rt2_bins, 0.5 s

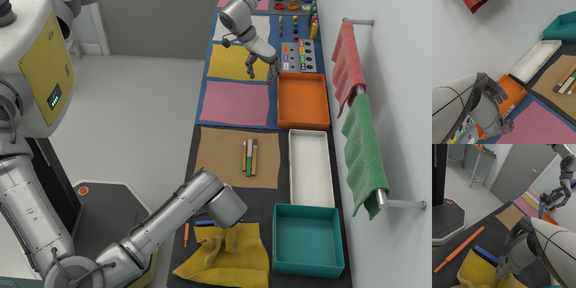R 562 -198 54, 0 0 -100, -15 99 0, 12, tips 16 31 122, 18 71 123, 7 47 80, -11 43 71. L 679 271 153, 0 0 -100, -96 28 0, 44, tips 14 -20 134, 25 -81 135, 6 -81 135, -11 -82 131. Base. Camera 608 -766 1036, -5 64 -77, 100 7 0

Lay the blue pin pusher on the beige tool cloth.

0 129 128 114 128 128 130 226 128 128 128 128 128 128 128 128 128 128 128 128 128 128 128 128 128 128 145 128 128 128 128 128 128 128 128 128 128 128 128 128 128 128
